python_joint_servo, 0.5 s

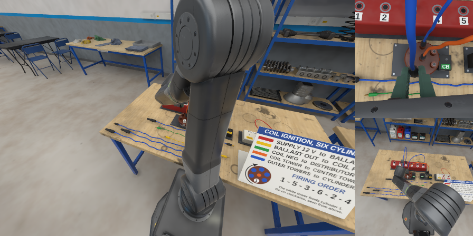R joints -47 16 110 -36 38 65, 454 226 207, 50 0 -87, 11 -99 6, 14. Torso joints 453. Base. Head 22 44. Camera -94 31 658, 67 26 -70, 37 -93 0
arm.servo_j([-0.819, 0.281, 1.915, -0.627, 0.667, 1.138])
arm.gripper.move(0.014)
torso.move(0.453)
base.move(0.000, 0.000, 0.000)
head.move(0.377, 0.772)

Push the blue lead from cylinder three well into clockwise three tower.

arm.servo_j([-0.743, 0.449, 1.976, -1.252, 0.538, 1.895])
arm.gripper.move(0.000)
